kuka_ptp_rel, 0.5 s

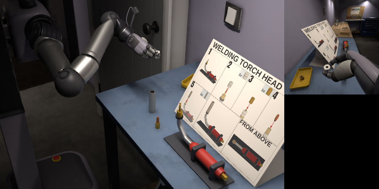R joints 149 99 50 140 41 103 -37, 419 -364 192, 76 -3 -65, -9 -99 -6, 5, tips 15 26 104, 15 50 106, 5 38 53, -9 36 47. Torso joints 766. Base. Camera -145 -1466 894, 34 74 -58, 91 -42 -1

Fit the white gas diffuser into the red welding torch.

PTP_REL {A1 0.01, A2 -0.49, A3 -0.15, A4 0.00, A5 0.16, A6 0.09, A7 0.44}
GRIP(0.0)
SET_base({forward -74.4, left -54.0, turn_left 4.17})
